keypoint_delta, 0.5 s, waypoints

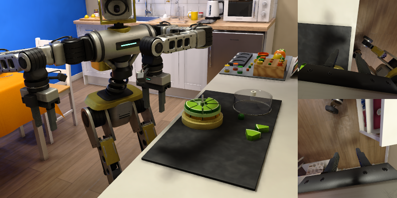R -342 414 812, 0 100 0, 88 0 -47, 53. L -1 415 916, 0 100 0, -79 0 61, 53. Base. Camera 1411, -2 39 92, 100 5 0

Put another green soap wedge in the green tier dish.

R500500501500500499500500498 L642511529489500492511499509 B500500500
